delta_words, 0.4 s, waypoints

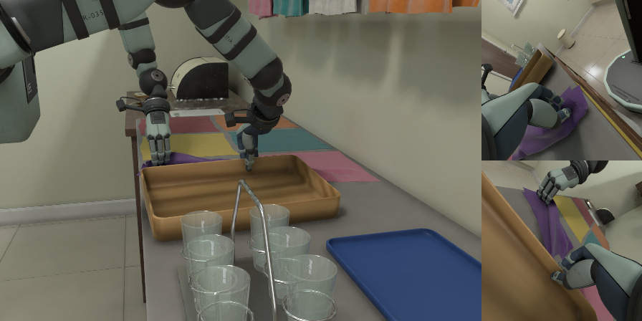R 14 296 929, 1 100 0, -34 0 94, 0, tips 13 33 104, 16 44 104, 4 44 105, -11 44 102. L -204 322 1042, 0 100 -1, -27 1 96, 0, tips 15 -39 101, 16 -50 105, 3 -37 105, -11 -38 102. Base. Camera 342, 0 29 96, 100 0 0

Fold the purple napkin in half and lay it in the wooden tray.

R right 6 near 9 cw 2t504528485i501485493m500492495r500497498 L right 0 open 1t501483490i500514494m501507495r500500500 B500500500
